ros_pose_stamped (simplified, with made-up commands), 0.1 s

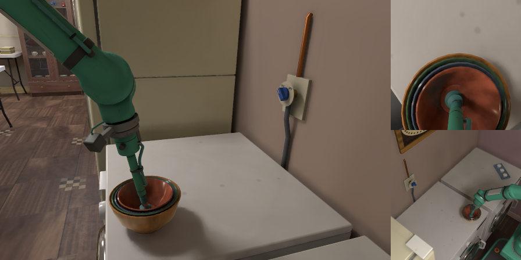R 97 -454 24, 0 -19 -98, -31 -93 18, 0. Camera -408 -429 424, 90 -23 -37, -24 -97 3
pose: {position: {x: 0.0974, y: -0.4544, z: 0.0242}, orientation: {x: 0.983, y: -0.156, z: 0.015, w: 0.092}}
gripper: {position: 0.0000}

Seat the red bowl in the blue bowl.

pose: {position: {x: 0.0969, y: -0.4539, z: 0.0255}, orientation: {x: 0.981, y: -0.171, z: 0.014, w: 0.093}}
